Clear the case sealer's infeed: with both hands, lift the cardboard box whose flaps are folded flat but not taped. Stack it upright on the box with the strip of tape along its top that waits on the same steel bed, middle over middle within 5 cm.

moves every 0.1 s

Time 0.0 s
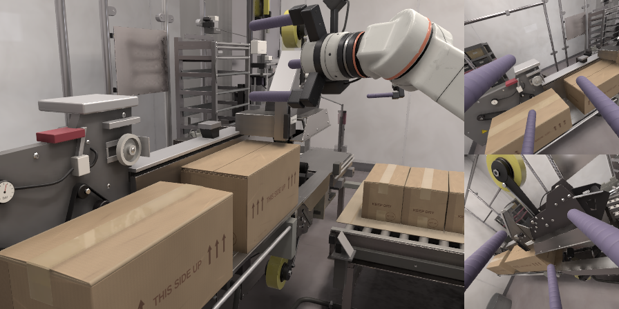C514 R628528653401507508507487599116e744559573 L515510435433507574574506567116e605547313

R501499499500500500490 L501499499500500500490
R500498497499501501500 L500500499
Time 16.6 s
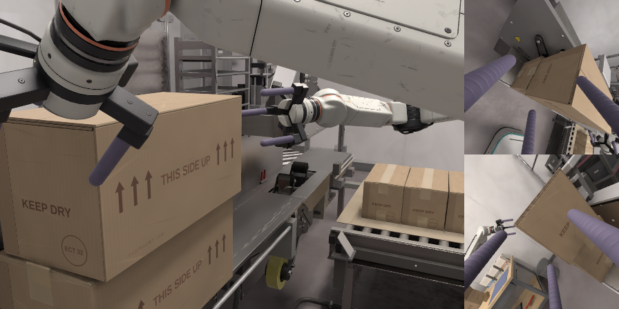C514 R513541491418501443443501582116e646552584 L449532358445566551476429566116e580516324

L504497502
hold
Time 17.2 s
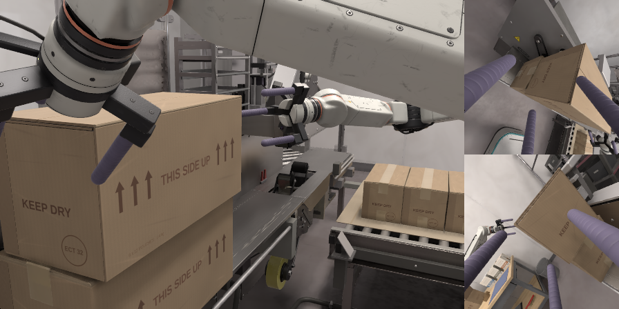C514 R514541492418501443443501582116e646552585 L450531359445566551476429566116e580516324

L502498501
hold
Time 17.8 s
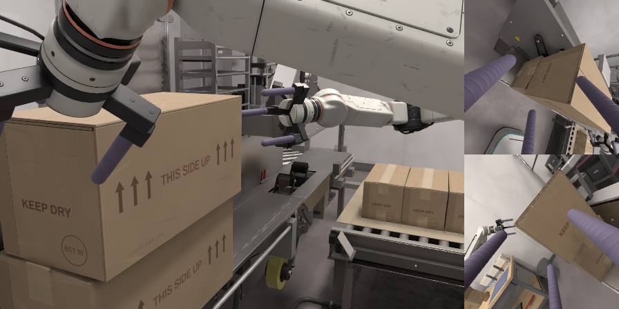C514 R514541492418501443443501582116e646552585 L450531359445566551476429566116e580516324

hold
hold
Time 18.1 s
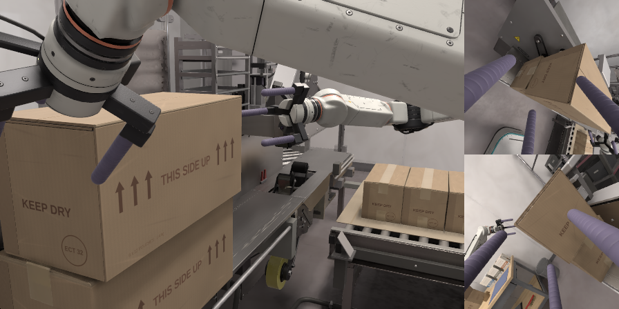C514 R514541492418501443443501582116e646552585 L450531359445566551476429566116e580516324

done
